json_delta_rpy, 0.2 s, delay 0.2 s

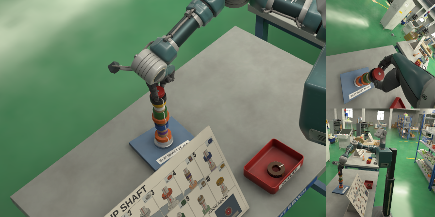R 557 36 259, 0 0 -100, 33 -94 0, 39, tips 13 20 124, 23 75 125, 5 73 125, -10 43 56, -22 42 51. Base. Camera -86 976 1396, 38 -57 -73, -87 -48 -8

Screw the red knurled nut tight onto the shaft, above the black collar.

{"arm": {"position": {"x": -0.5, "y": -0.3, "z": -0.8}, "rotation": {"roll": 0.0, "pitch": 0.0, "yaw": 22.7}, "grip": 0.58, "index": {"index_x": 0.1, "index_y": -2.6, "index_z": 0.1}, "middle": {"middle_x": -0.1, "middle_y": 2.0, "middle_z": 0.0}, "ring": {"ring_x": 0.0, "ring_y": 0.0, "ring_z": 3.0}, "little": {"little_x": 1.0, "little_y": -2.3, "little_z": 1.7}}}
